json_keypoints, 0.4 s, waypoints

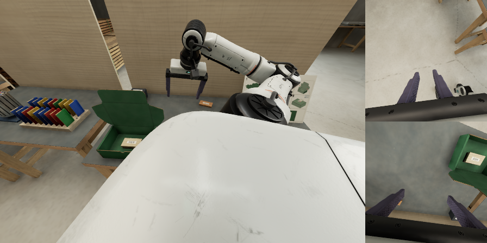R 265 -552 1047, 21 -25 -94, 93 36 11, 128. L 368 329 1135, 28 0 -96, 6 -100 1, 40. Base. Head -70 44. Camera 98 -77 1359, 24 -67 -70, -94 -34 0
{"right": {"points": [239.4, -521.6, 1160.6, 196.8, -578.5, 1039.0, 333.6, -525.4, 1055.8]}, "left": {"points": [333.7, 328.1, 1250.3, 369.6, 298.8, 1135.7, 366.1, 358.3, 1134.9]}, "base": [0.0, 0.0, 0.000], "head": [-1.226, 0.772]}

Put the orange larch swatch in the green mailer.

{"right": {"points": [192.8, -663.1, 1104.6, 135.1, -710.8, 985.2, 278.9, -677.8, 993.9]}, "left": {"points": [333.5, 328.1, 1250.1, 369.4, 298.9, 1135.4, 365.9, 358.3, 1134.7]}, "head": [-1.223, 0.772]}
